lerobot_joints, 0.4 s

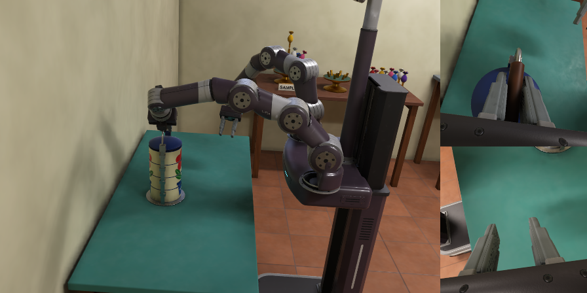R joints 46 17 53 71 -143 -71 -150, 374 -334 153, 14 67 -73, 99 -17 4, 42. L joints -7 45 16 45 -133 -74 -96, 597 -33 290, 1 -71 -70, -100 -2 1, 22. Torso joints 646. Base. Camera 366 1375 877, 2 -91 -42, -100 -4 5
{"right_j1.pos": 46.2, "right_j2.pos": 16.5, "right_j3.pos": 53.0, "right_j4.pos": 70.9, "right_j5.pos": -143.4, "right_j6.pos": -71.2, "right_j7.pos": -149.7, "right_grip.pos": 45, "left_j1.pos": -6.7, "left_j2.pos": 44.6, "left_j3.pos": 16.2, "left_j4.pos": 45.2, "left_j5.pos": -132.6, "left_j6.pos": -73.7, "left_j7.pos": -95.9, "left_grip.pos": 23, "t1.pos": 645.8, "forward.pos": 0.0, "left.pos": 0.0, "turn_left.pos": 0.0}

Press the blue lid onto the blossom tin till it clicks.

{"right_j1.pos": 46.1, "right_j2.pos": 16.7, "right_j3.pos": 53.0, "right_j4.pos": 70.7, "right_j5.pos": -143.4, "right_j6.pos": -71.2, "right_j7.pos": -149.6, "right_grip.pos": 45, "left_j1.pos": -6.7, "left_j2.pos": 45.3, "left_j3.pos": 16.8, "left_j4.pos": 45.2, "left_j5.pos": -132.4, "left_j6.pos": -72.8, "left_j7.pos": -96.8, "left_grip.pos": 0, "t1.pos": 645.8, "forward.pos": 0.0, "left.pos": 0.0, "turn_left.pos": 0.0}
